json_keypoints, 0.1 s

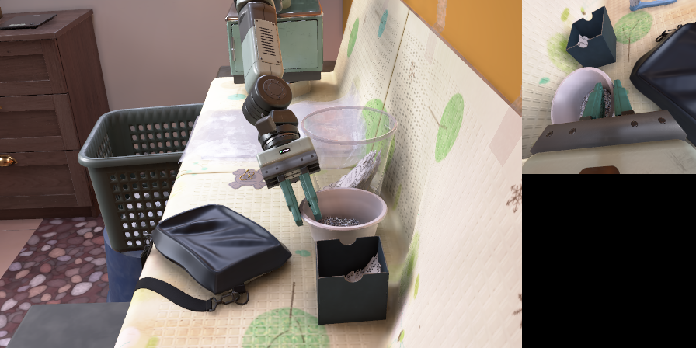R 826 57 63, 76 27 -59, 15 -96 -25, 20. Camera 1606 41 534, -89 -6 -45, -4 100 -6
{"arm": {"points": [735.6, 23.5, 134.3, 823.4, 75.7, 68.1, 829.4, 37.3, 58.0]}}

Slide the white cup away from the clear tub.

{"arm": {"points": [735.7, 21.2, 141.3, 823.4, 73.3, 75.1, 829.4, 35.0, 65.0]}}
